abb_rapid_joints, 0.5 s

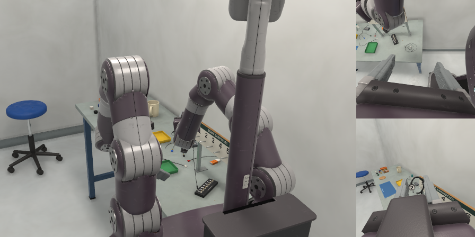R joints -14 34 15 109 47 -72 -24, 608 -207 429, 87 -49 -4, -48 -86 15, 38. L joints 2 -4 14 140 76 49 21, 322 33 416, 20 -73 -65, -97 -4 -25, 94. Torso joints 846. Base. Camera -606 395 1024, 83 -38 -41, -40 -92 3
T_ROB_R: MoveAbsJ [-14.4,34.2,15.5,108.6,46.7,-72.3,-24.1], vmax, fine, tool0;
T_ROB_R: g_MoveTo 38.2;
T_ROB_L: MoveAbsJ [1.9,-4.0,13.7,139.9,76.5,49.5,21.1], vmax, fine, tool0;
T_ROB_L: g_MoveTo 94.0;
Set_torso [845.9];
Set_base [0.0,0.0,0.0];

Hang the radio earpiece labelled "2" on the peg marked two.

T_ROB_R: MoveAbsJ [-14.4,34.3,15.4,108.4,46.8,-72.2,-24.3], vmax, fine, tool0;
T_ROB_R: g_MoveTo 32.3;
T_ROB_L: MoveAbsJ [2.0,-3.8,13.8,139.7,76.4,49.5,21.1], vmax, fine, tool0;
Set_base [93.8,131.9,-12.7];
